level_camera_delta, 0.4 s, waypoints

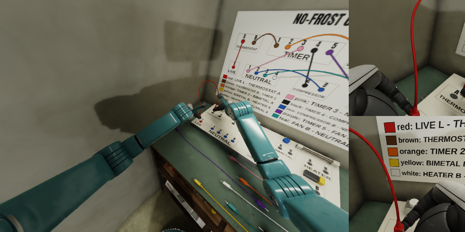R 241 418 531, -45 72 53, 77 2 63, 0, tips 16 38 124, 15 59 127, 7 45 63. L 136 432 488, 67 72 19, 32 -4 -95, 1, tips 15 -36 124, 16 -59 125, 7 -45 63. Base. Camera 524, 0 66 75, 100 0 0

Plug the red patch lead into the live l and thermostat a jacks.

R513527543501500500500t502516494i503483494m500500501 L515513512501498500499t501495499i501506498m500501500
